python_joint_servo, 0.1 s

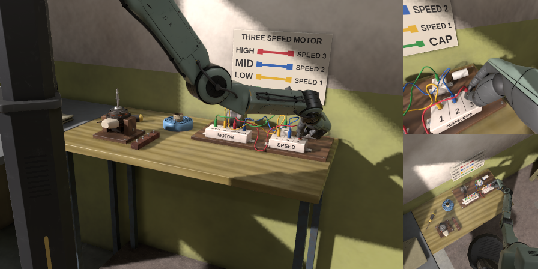R joints -1 29 52 46 -47 -11, 760 175 874, -1 63 -78, 100 6 3, 0, tips 20 47 148, 22 67 150, 8 54 76, -14 52 68. Torso joints 741. Base. Camera -87 -927 1330, 36 87 -33, 93 -37 2
arm.servo_j([-0.015, 0.513, 0.914, 0.806, -0.828, -0.200])
arm.gripper.move(0.000)
arm.move_thumb(0.020, 0.047, 0.148)
arm.move_index(0.022, 0.067, 0.150)
arm.move_middle(0.008, 0.054, 0.076)
arm.move_ring(-0.014, 0.052, 0.068)
torso.move(0.741)
base.move(0.000, 0.000, 0.000)

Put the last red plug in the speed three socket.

arm.servo_j([-0.024, 0.520, 0.856, 0.816, -0.799, -0.228])
arm.move_thumb(0.024, 0.086, 0.128)
arm.move_index(0.030, 0.029, 0.129)
arm.move_ring(-0.013, 0.052, 0.067)
torso.move(0.740)
